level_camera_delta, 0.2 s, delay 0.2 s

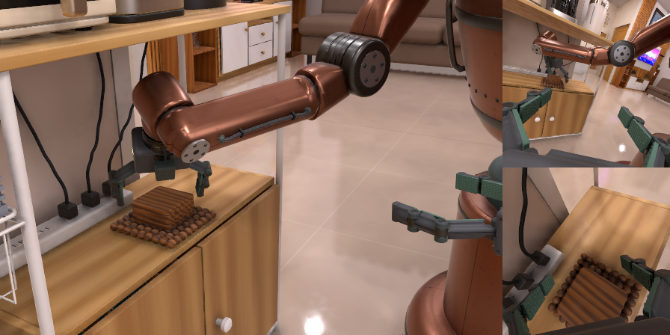R -176 427 918, -15 83 53, 96 0 27, 138. L 248 313 676, -61 7 79, 79 -3 62, 138. Camera 461, 0 37 93, 100 0 0

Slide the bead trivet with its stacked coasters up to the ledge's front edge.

R525451498523494508500 L500500500
